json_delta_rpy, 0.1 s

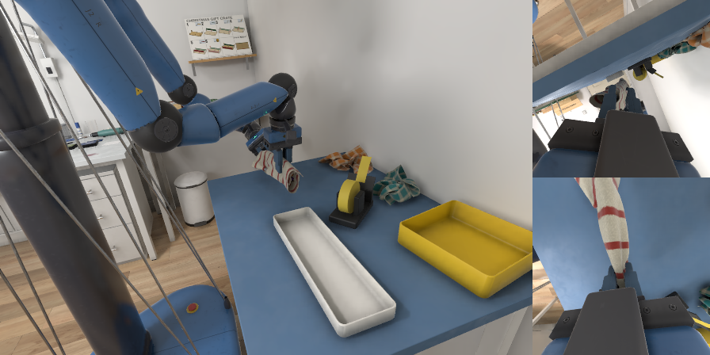R 470 11 89, -2 14 -99, 99 12 0, 16. L 478 209 52, 12 -94 -32, 82 -9 57, 20. Base. Camera 275 -688 397, 18 89 -42, 97 -24 -10

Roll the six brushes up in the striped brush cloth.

{"right": {"grip": 0.09}, "left": {"position": {"x": 0.4, "y": -3.6, "z": -0.4}}}
